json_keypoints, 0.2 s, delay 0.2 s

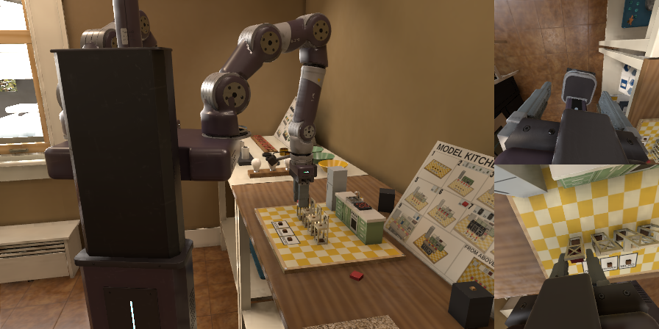R 189 -396 75, 0 0 -100, -97 -26 0, 36. L 452 98 163, 0 0 -100, 0 -100 0, 94. Base. Camera -847 -325 493, 96 9 -28, 8 -100 -2
{"right": {"points": [188.7, -395.7, 194.6, 216.0, -389.0, 74.6, 161.5, -403.4, 74.7]}, "left": {"points": [452.5, 98.1, 283.0, 452.3, 41.4, 162.9, 452.3, 155.4, 163.2]}, "base": [0.0, 0.0, 0.000]}

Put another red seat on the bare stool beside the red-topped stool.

{"right": {"points": [189.2, -396.1, 225.5, 218.3, -388.8, 105.4, 159.9, -404.2, 105.5]}, "left": {"points": [452.5, 98.0, 283.0, 452.4, 41.3, 162.9, 452.4, 155.3, 163.1]}}
